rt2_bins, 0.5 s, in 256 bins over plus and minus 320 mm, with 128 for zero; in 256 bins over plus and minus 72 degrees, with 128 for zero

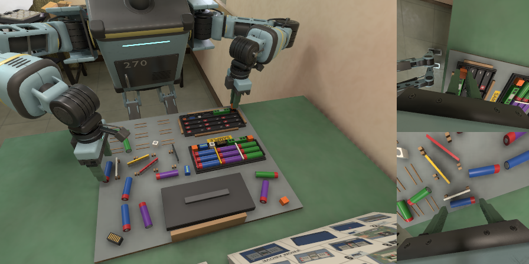R 554 -201 56, 0 0 -100, 98 -22 0, 75. L 401 274 56, 0 0 -100, 100 -7 0, 15. Base. Camera 970 -78 546, -66 24 -71, 32 95 3

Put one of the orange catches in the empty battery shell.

0 128 128 121 128 128 128 81 128 128 121 128 128 128 223 128 128 128
